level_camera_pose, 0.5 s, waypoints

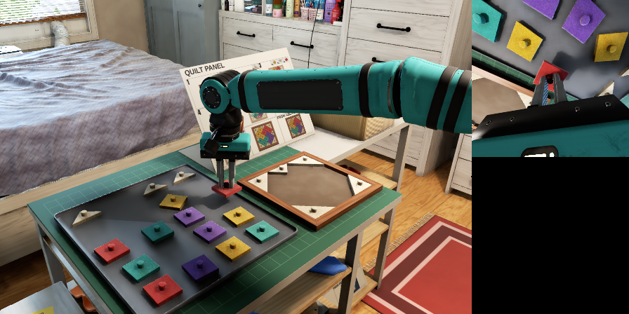R -27 494 843, 0 100 0, -100 0 10, 13. Camera 1411, 0 45 89, 100 1 0
R493624461500600500400500510013

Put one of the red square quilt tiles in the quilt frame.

R530622488500600500410500456010
